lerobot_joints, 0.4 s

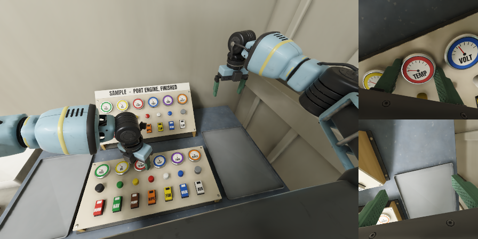R joints 104 36 -83 56 -93 98 21, 603 -342 1089, 0 0 -100, -1 -100 0, 110. L joints 102 25 -108 104 86 -73 44, 411 81 931, -1 0 -100, -59 -80 0, 57. Torso joints 499. Base. Head -11 44. Camera 117 -16 1428, 71 -14 -69, -20 -98 0
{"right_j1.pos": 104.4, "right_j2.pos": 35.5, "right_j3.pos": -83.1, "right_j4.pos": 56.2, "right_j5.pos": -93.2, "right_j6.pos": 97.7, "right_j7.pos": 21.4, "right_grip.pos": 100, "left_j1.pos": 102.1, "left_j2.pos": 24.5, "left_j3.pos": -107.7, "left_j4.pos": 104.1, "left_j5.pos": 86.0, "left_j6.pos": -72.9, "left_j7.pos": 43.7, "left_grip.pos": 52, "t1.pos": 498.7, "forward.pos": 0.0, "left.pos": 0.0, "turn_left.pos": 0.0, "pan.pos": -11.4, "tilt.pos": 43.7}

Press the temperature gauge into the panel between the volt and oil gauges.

{"right_j1.pos": 104.4, "right_j2.pos": 35.5, "right_j3.pos": -83.1, "right_j4.pos": 56.2, "right_j5.pos": -93.2, "right_j6.pos": 97.7, "right_j7.pos": 21.3, "right_grip.pos": 100, "left_j1.pos": 102.2, "left_j2.pos": 24.8, "left_j3.pos": -107.8, "left_j4.pos": 104.4, "left_j5.pos": 86.5, "left_j6.pos": -72.8, "left_j7.pos": 43.6, "left_grip.pos": 39, "t1.pos": 499.2, "forward.pos": 0.1, "left.pos": 0.0, "turn_left.pos": 0.0, "pan.pos": -11.4, "tilt.pos": 43.6}
